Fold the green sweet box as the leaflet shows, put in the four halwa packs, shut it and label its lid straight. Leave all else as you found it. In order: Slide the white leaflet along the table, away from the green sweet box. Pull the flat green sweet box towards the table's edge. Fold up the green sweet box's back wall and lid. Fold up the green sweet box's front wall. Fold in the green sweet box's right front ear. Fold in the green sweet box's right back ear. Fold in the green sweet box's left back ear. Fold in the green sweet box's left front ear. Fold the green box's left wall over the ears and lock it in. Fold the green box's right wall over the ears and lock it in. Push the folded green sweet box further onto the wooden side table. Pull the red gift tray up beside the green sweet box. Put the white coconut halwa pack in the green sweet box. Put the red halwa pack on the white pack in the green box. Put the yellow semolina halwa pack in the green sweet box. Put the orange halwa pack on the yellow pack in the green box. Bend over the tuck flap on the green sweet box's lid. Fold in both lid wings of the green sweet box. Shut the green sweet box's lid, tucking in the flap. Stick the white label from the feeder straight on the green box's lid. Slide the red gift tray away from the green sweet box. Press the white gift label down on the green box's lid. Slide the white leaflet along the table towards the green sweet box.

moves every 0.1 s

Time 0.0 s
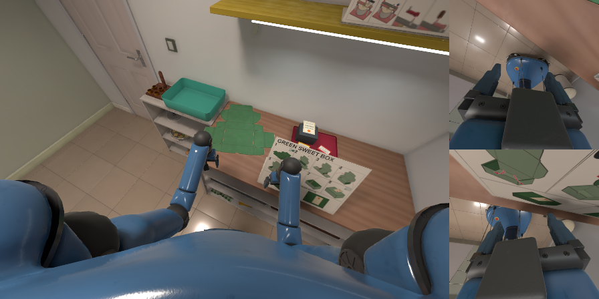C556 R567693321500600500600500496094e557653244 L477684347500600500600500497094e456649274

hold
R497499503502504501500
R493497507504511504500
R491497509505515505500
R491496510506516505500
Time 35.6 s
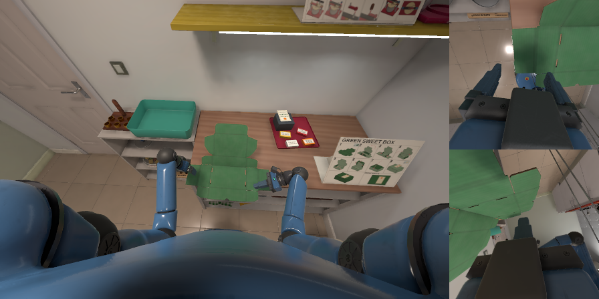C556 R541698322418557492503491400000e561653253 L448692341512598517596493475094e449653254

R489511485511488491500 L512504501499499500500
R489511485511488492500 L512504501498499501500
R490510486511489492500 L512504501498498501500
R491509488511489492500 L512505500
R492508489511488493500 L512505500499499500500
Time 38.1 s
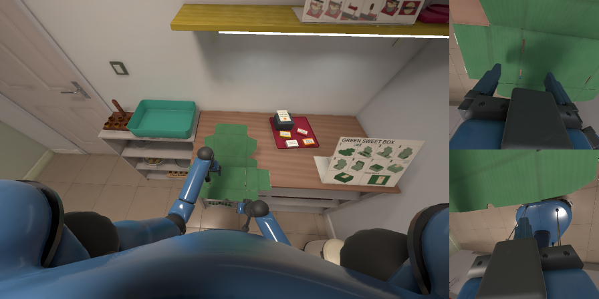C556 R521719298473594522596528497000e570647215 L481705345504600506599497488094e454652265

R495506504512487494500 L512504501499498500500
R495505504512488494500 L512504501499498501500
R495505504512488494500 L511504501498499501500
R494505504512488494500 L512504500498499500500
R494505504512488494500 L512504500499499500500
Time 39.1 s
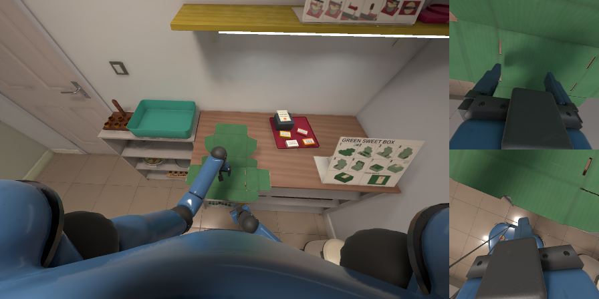C556 R515725303476582551587495549000e581646219 L494710346501600501600500493094e460649272

R495504503511488494500 L511504501498499500500
R497503502506493496500 L507502501499499500500
R498501501502498499500
hold
hold
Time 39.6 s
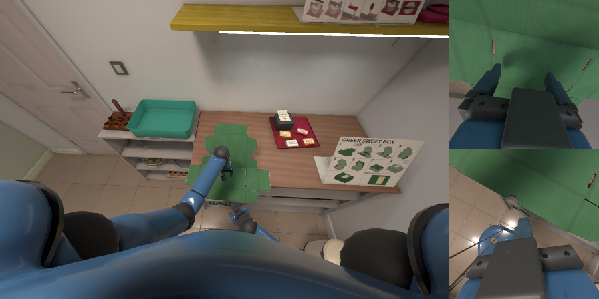C556 R513726303474579556582487556000e582647221 L497711346500600500600500494094e462648274

R502500504 L500509500
R503500508 L501517502
R502500510 L501520502
R502498510 L501518502
R501492506500498499500 L501511502
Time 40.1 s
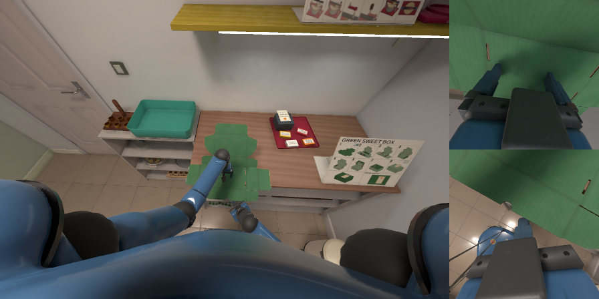C556 R514725308474579556582487556000e579647221 L497718348500600500600500494094e463648277

R500486504499497497500
R501484505498497497500
R500484506498496498500
R500483507498495499500
R500482508498495500500
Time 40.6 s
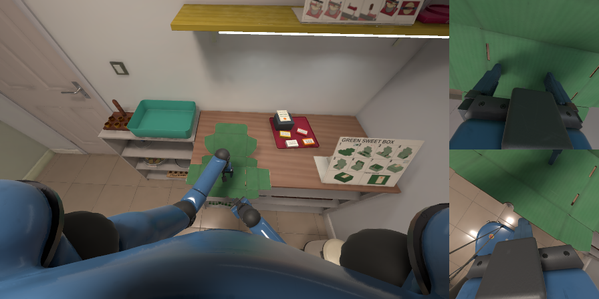C556 R515717309474582551576486563000e577647219 L497718348500600500600500495094e463648277

R499482509498495501500
R499483511498495501500
R499484513497495501500
R500485514497495501500
R500486516497497501500
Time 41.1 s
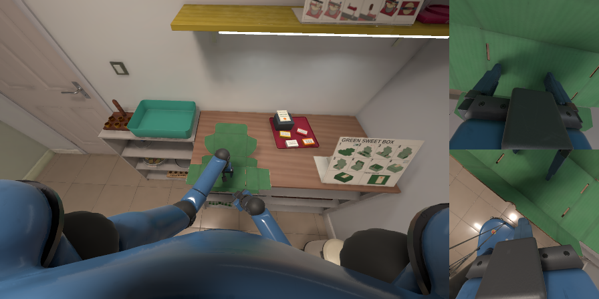C556 R515709315468584543570490570000e571648219 L498718348500600500600500495094e463648278

R500489516496498502500
R500490517496498503500
R500491518496499502500
R501493519496499502500
R501494520496499503500
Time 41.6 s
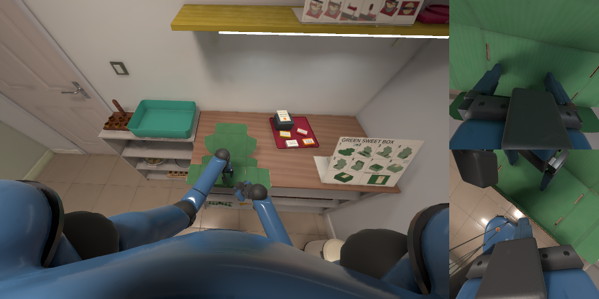C556 R515705322464587534568499573000e564651226 L498718348500600500600500495094e463648278

R501496520497499503500
R501498521498499502500
R501501521499500501500
R501502521
R501503521500500501500
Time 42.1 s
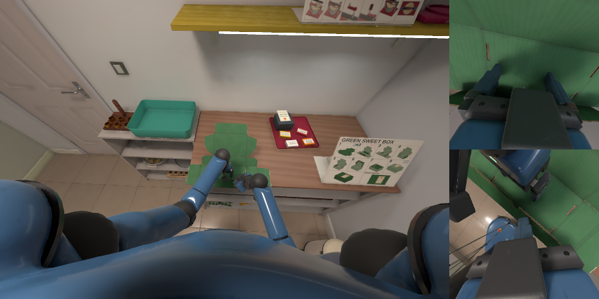C556 R516705332461587531567504574000e559653236 L498718348500600501600500495094e463648278

R501504519
R501503513
R500500504
R499497486501501499500
R498495469502501499500
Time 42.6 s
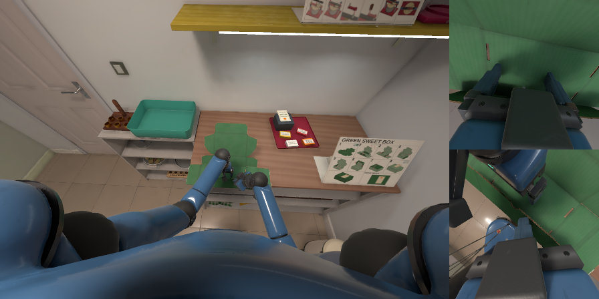C556 R516705331461586532568503574000e559653237 L498718348500600500600500495094e463648277

R497500463503502497500
R497505465506503496500
R497511466508503496500
R498514468508503497500
R499509481
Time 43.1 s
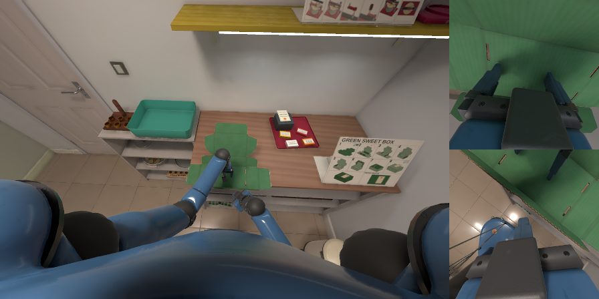C556 R515709312469584544571490570000e572648219 L498718349500600501600500495094e463648278

R500503495501500500500
hold
hold
hold
hold
R500502502
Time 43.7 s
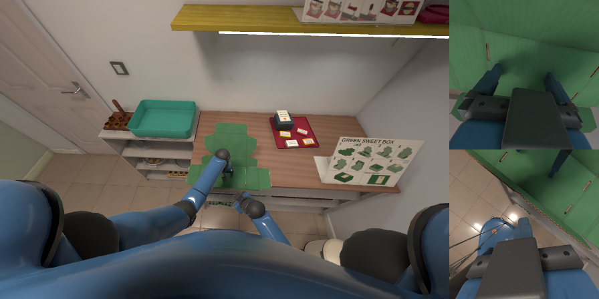C556 R515709311468584544571490570000e573647217 L498718348500600500600500495094e463648277

hold
hold
R500500502
hold
R503500502499500500500
R520502502493497498500
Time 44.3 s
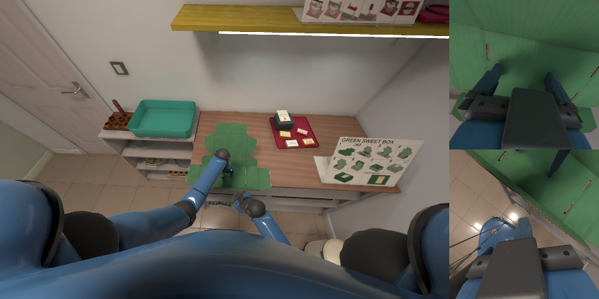C556 R516709312469585542570491570000e572648217 L498718348500600500600500495094e463648277

R538504502487495497500
R546504502484493498500
R548504501483493498500
R545503502484493497500
R540502504485494497500
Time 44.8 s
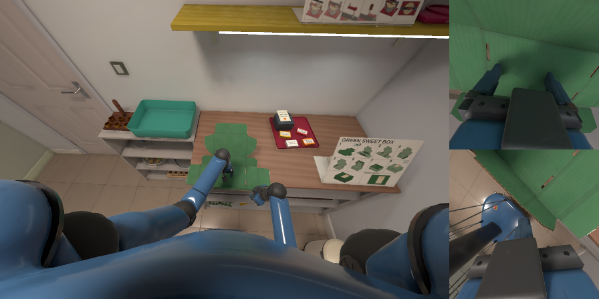C556 R540711313469594513561509579000e557651224 L498718348500600500600500495094e463648277

R528500511490497498500
R514497519
R505495523
R502495524
R499495523
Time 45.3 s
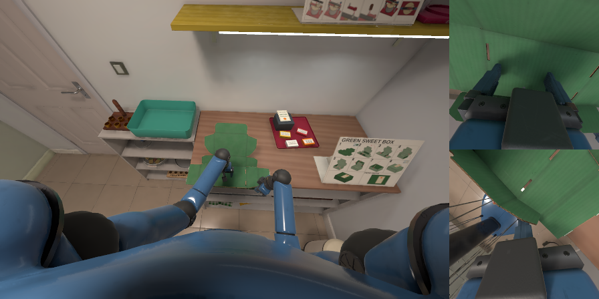C556 R546709323470595507559513579000e556653238 L498718348500600501600500495094e463648278

R497495521
R493494520
R489494520
R484496518
R480498515
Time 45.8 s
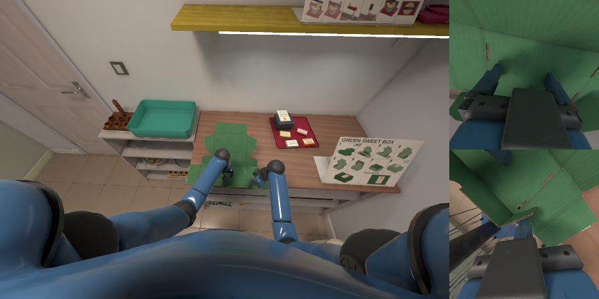C556 R540706332470595507560513579000e557653248 L498718348500600500600500495094e463648277

R478500511
R477502506
R477503500
R477505495
R479508492
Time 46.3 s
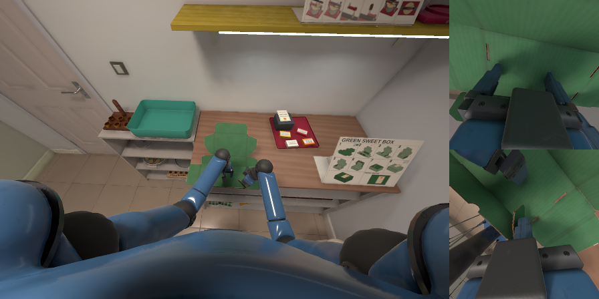C556 R527707332471595507560513579000e556653250 L498718348500600500600500495094e463648277

R482508492
R491500496
R501488503
R511474508
R517464510
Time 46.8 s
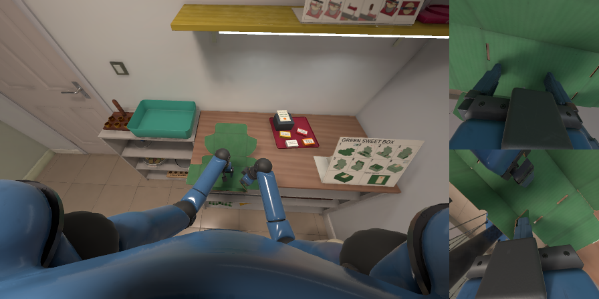C556 R527700332470595507560513579000e556653249 L498718348500600500600500495094e463648277

R516469509500499500500
R513479509
R521486519502496501500
R532487531504493501500
R538488536505492501500
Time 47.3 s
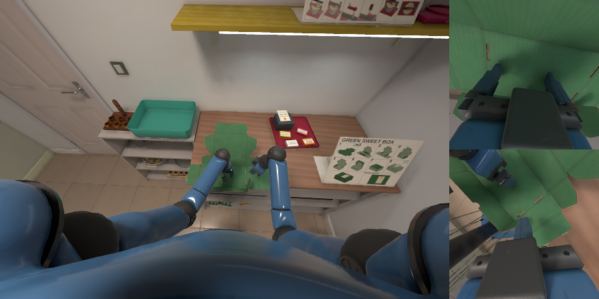C556 R540689343468594509553510584000e557652258 L498718348500600500600500495094e463648278

R537489536505492501500
R524493523503495500500
R508498509
R500501502501500500500
hold
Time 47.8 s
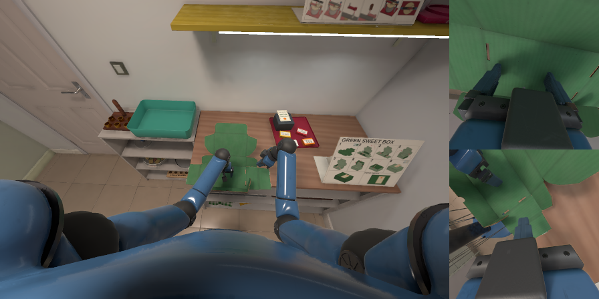C556 R548687351467594512548506588000e559651267 L498718348500600500600500495094e463648277

hold
R507512521503497502500
R513523539507495504500
R515528546508494505500
R514529546509494505500
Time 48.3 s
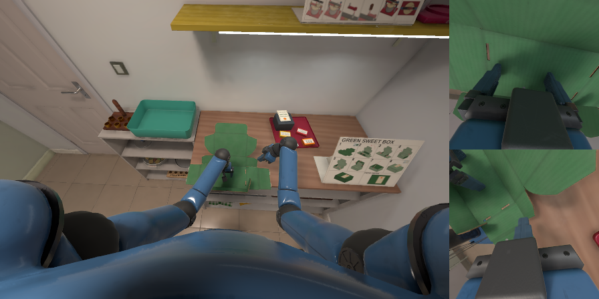C556 R553696366460590517540500591000e562648276 L498718348500600500600500495094e463648277

R514528545509495505500
R511528542509495505500
R493529529508495505500
R475529512507497506500
R479518495505498504500
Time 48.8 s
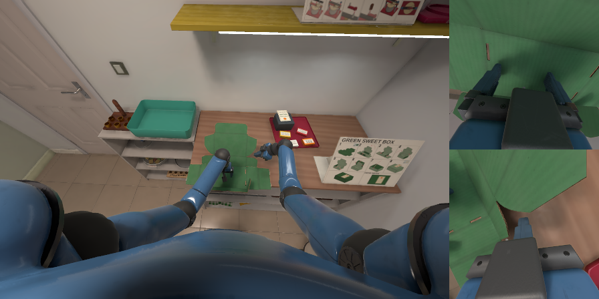C556 R549711380448582526533491594000e565640290 L498718348500600500600500495094e463648277

R494504483
R502496480500500499500
R503494480499501498500
R500493479498500498500
R496493478498500498500
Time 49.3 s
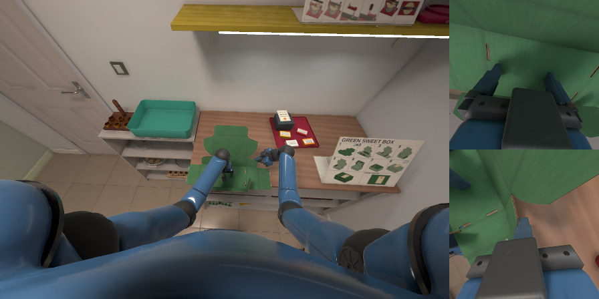C556 R550708369451583526533490594000e563647278 L498718348500600500600500495094e463648277

R490493481498500498500
R485494484498500498500
R482495488498499498500
R481497491499499498500
R481499494499500498500
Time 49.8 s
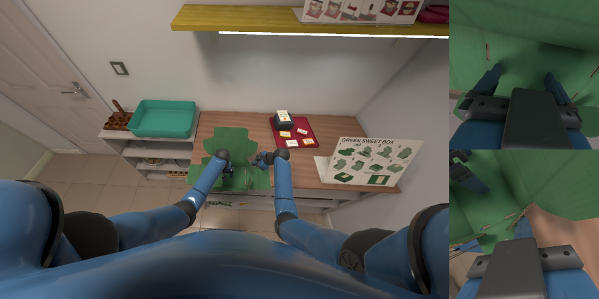C556 R542704361455586524532491594000e560650268 L498718348500600500600500495094e463648278

R479500497498500498500
R478501500498500498500
R477503502499500498500
R477506505499500497500
R479509509498500497500
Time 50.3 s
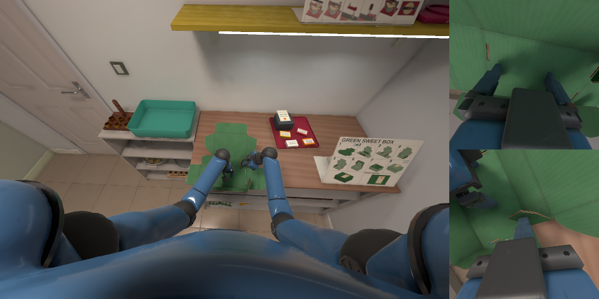C556 R529706361459589522532491594000e556650268 L498718348500600501600500495094e463648278

R482512512498500497500
R486512513499500498500
R496501506
R505486498500500501500
R510476493501500502500
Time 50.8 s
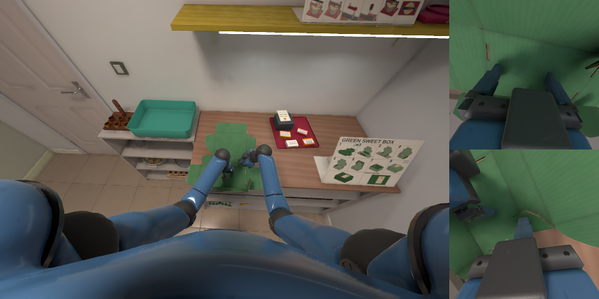C556 R526705363460589521532492594000e555649272 L498718348500600500600500495094e463648277

R511471493501500502500
R512470494501500502500
R510471497
R506482499500500501500
R502494501
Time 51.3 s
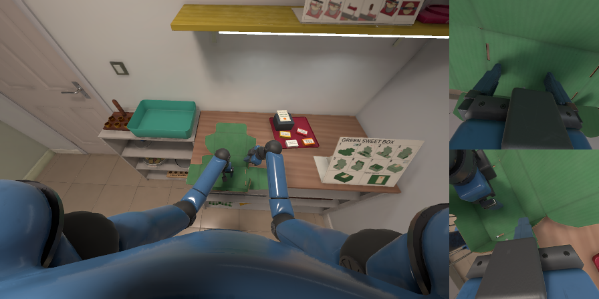C556 R531691360458588523532491594000e556650268 L498718348500600500600500495094e463648278

hold
hold
hold
hold
R495503497498498496540 L499491500500500500460
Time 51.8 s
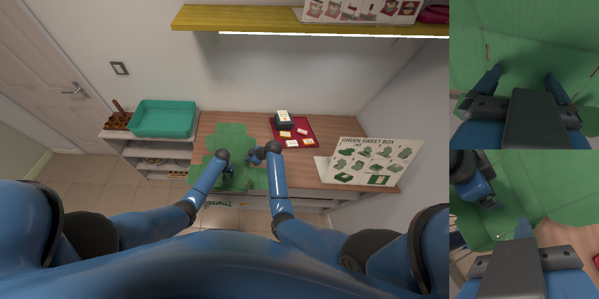C556 R531691360459588522532491594000e556650268 L498717348500600500600500495094e463648277

R490505492496495492540 L496476504500501499460
R487505490496494490540 L482474513503504494460
R487504489497495490540 L466483518506507490500
R487503489497495490540 L458488520507509489460
R487504489496494490540 L458489522508510489460
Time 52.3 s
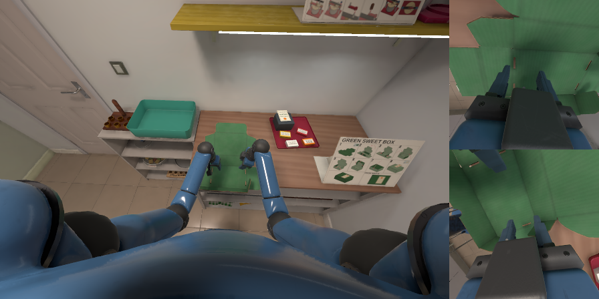C556 R524694354475596512520493598048e553650269 L483707356515599508598486483054e456649274

R488505490496494490540 L466493526509510490460
R489505490496495491530 L475498531509510491460
R489505490496495491500 L479499534509510491465
R489504490496495490500 L478499533510511491500
R488503490496495490500 L477498532510511491500
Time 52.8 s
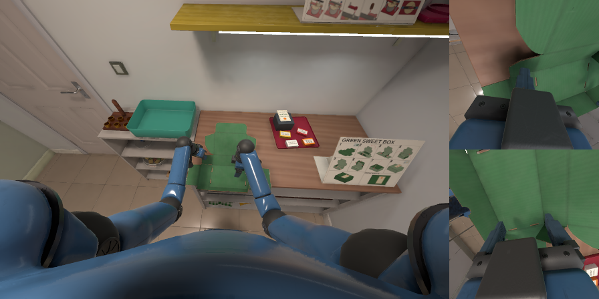C556 R518696348492600503510497600085e548649270 L468706372536591520588474461000e449648279

R489505490496495491500 L478498531509511491500
R492512493498496494500 L481499529509511491500
R496520497499498497500 L487502524509512492500
R500525499 L501508515509513496500
R501527500 L514514506508514500500
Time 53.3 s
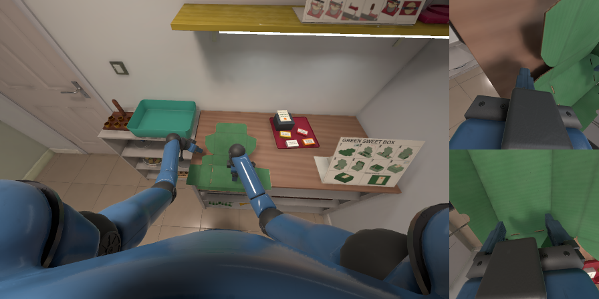C556 R516706346501600500505500600085e546648271 L463708385552582524573472437000e443641293

R501528499 L520517500507515501500
R501525499 L518515500507515501500
R500515500 L510509499505509501500
L503502500
L500501499500500500500
